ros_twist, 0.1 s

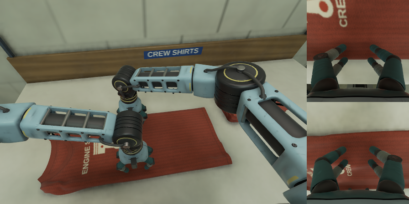R 500 19 49, 0 0 -100, -1 -100 0, 51, tips 18 -34 131, 19 34 131, -19 34 131, -19 -34 131. L 320 19 49, 0 0 -100, 0 -100 0, 52, tips 18 34 131, 19 -34 131, -19 -34 131, -19 34 131. Base. Head -9 49. Camera 132 -11 575, 65 -10 -75, -15 -99 0

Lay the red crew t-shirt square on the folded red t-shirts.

right_twist: {linear: {x: 0.005, y: 0.002, z: -0.028}, angular: {x: 0.00, y: 0.00, z: 0.00}}
right_gripper: {position: 0.052}
right_thumb: {thumb_x: 0.000, thumb_y: 0.000, thumb_z: 0.000}
right_index: {index_x: 0.000, index_y: 0.000, index_z: 0.000}
right_middle: {middle_x: 0.000, middle_y: 0.000, middle_z: 0.000}
right_ring: {ring_x: 0.000, ring_y: 0.000, ring_z: 0.000}
left_twist: {linear: {x: 0.000, y: 0.001, z: -0.023}, angular: {x: 0.00, y: 0.00, z: 0.00}}
left_gripper: {position: 0.052}
left_thumb: {thumb_x: 0.000, thumb_y: 0.000, thumb_z: 0.000}
left_index: {index_x: 0.000, index_y: 0.000, index_z: 0.000}
left_middle: {middle_x: 0.000, middle_y: 0.000, middle_z: 0.000}
left_ring: {ring_x: 0.000, ring_y: 0.000, ring_z: 0.000}
cmd_vel: {linear: {x: 0.000, y: 0.000}, angular: {z: 0.00}}
head: {pan: 0.00, tilt: 0.00}
